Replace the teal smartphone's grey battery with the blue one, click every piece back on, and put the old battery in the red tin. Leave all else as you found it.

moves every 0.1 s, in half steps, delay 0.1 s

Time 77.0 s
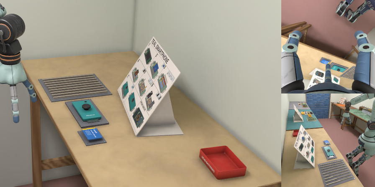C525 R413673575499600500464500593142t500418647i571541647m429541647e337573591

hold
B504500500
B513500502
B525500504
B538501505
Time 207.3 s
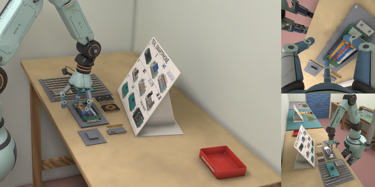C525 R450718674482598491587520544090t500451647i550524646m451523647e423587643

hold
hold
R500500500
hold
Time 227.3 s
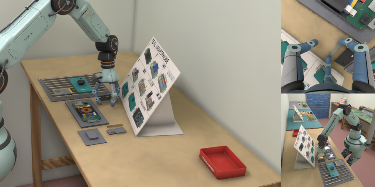C525 R482725702509598482459520589059t500466646i535518647m465518647e434607663

Rt500499499i495499498m506498498
Rt500502499i490496497m511496497
R500500502t500507498i487494496m513494496
hold
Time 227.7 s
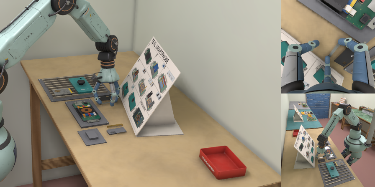C525 R483726702509598482459520589058t500466645i535517646m465517647e434607663

R498500502t500503499
R498500502i487497497
hold
hold
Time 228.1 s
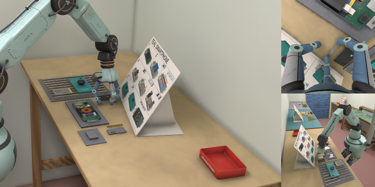C525 R482725703509598482459520589054t500471644i535515646m465515646e434608664

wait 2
R500492500
R498484498
R488474492
R474468483
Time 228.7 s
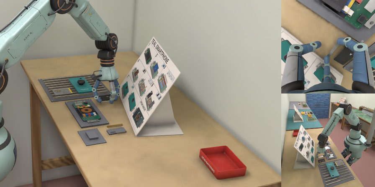C525 R481722702509598482459520589054t500471644i535515646m465515646e433605662

R455470471
R437480458
R429490452498500502500
R431498452
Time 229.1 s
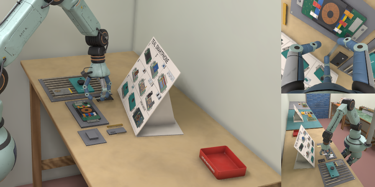C525 R471718695509598482459520589054t500471644i535515646m465515646e428598658

R443504460
R455508469
R473512481
R484512490
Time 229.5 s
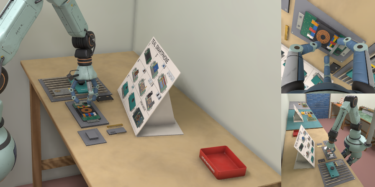C525 R459719687509598482459520589054t500471644i535515646m465515646e422591653

hold
R498502500
hold
hold
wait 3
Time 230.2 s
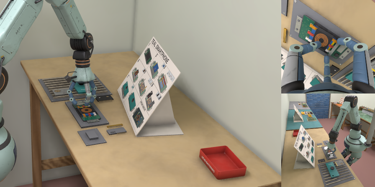C525 R458720686509598482459520589054t500471644i535515646m465515646e422591653

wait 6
R500506500500502500500
R500510498
R500508498
R500506500
R500506500
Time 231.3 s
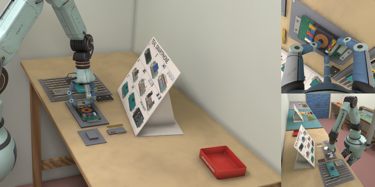C525 R458722686508598481460520589054t500471644i535515646m465515646e423592654

R500506500
R500508500m513498497
R500512500
R500516500
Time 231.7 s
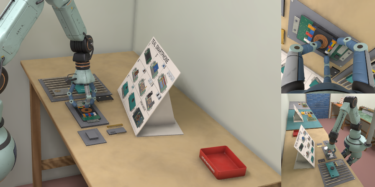C525 R458723686508598482460520589054t500471644i535514646m465514646e423593654

R500518498
hold
Ri487499498m512500498
R502506496t500496501i491501500m509502499
R502498496t500489502i498506501m501506501
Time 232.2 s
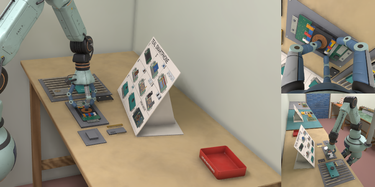C525 R458723686508598482460519589054t500471644i536513645m465513645e423593654

R502498496t500485502i503509501m496509501
R502500498498500500500i505507501m494508501
R500500500i505508501m494508501
R500500500i504506501
